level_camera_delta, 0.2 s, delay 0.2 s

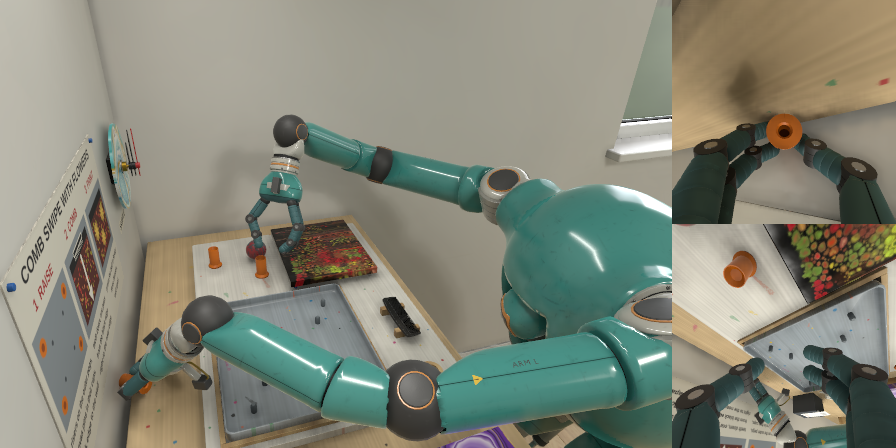R -129 473 824, -15 86 -48, 97 5 -22, 39, tips 0 -29 145, 12 28 147, -12 27 147. L -333 589 565, -66 72 23, -32 1 -95, 15, tips 0 17 145, 12 -18 147, -12 -12 147. Base. Camera 613, 0 46 89, 100 -1 0

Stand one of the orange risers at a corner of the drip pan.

R500500500500500500501t500500500i500500500m500500500 L523473501500500500485t500493497i500508497m500505498
